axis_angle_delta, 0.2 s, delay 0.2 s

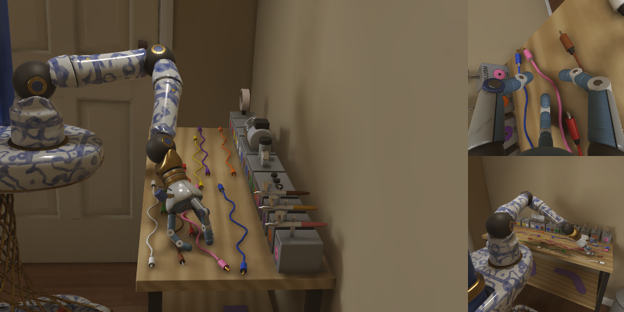R 496 -367 21, 39 -65 -65, -34 56 -76, 46, tips 0 -32 146, 31 14 145, -24 12 146. Base. Camera 405 -1501 660, 13 93 -35, 99 -11 6

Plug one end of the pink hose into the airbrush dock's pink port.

position: 0.0 0.1 -0.3; rotation: 0.97 -0.22 -0.12 0.2; gripper: 7.2; thumb: 0.0 -0.1 0.0; index: 0.9 1.8 0.2; middle: -1.1 2.1 0.2
base: 0.0 0.0 0.0
